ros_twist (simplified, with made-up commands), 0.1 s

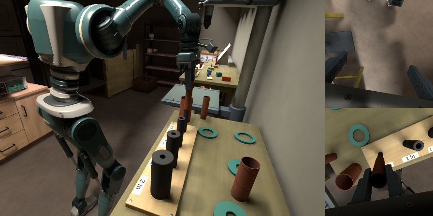R 191 -512 220, 2 -14 -99, -99 -14 0, 24. L 334 55 241, 0 0 -100, 0 100 0, 110. Base. Camera -367 -781 408, 74 52 -43, 59 -80 6

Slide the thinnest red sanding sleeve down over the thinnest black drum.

right_twist: {linear: {x: 0.000, y: 0.001, z: -0.015}, angular: {x: 0.00, y: 0.00, z: 0.00}}
right_gripper: {position: 0.034}
left_twist: {linear: {x: 0.000, y: 0.000, z: 0.000}, angular: {x: 0.00, y: 0.00, z: 0.00}}
left_gripper: {position: 0.110}
cmd_vel: {linear: {x: 0.000, y: 0.000}, angular: {z: 0.00}}
